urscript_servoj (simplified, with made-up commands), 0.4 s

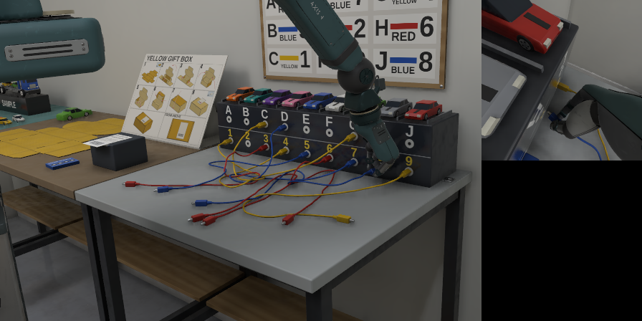R joints 5 84 58 24 81, 719 -18 33, 16 58 -80, 20 -81 -55, 0, tips 18 39 124, 16 58 127, 6 45 62. Torso joints 809. Base. Camera -28 -909 407, 41 87 -28, 89 -44 -7
servoj([0.0814, 1.4585, 1.0142, 0.4200, 1.4210])
rq_move(255)
set_thumb([0.018, 0.039, 0.124])
set_index([0.016, 0.058, 0.127])
set_middle([0.006, 0.045, 0.062])
set_torso([0.809])
set_base([0.000, 0.000, 0.0000])

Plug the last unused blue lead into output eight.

servoj([0.0839, 1.4539, 1.0278, 0.4121, 1.4184])
set_thumb([0.017, 0.047, 0.121])
set_index([0.017, 0.049, 0.124])
set_middle([0.006, 0.045, 0.064])
set_base([0.000, 0.000, -0.0003])
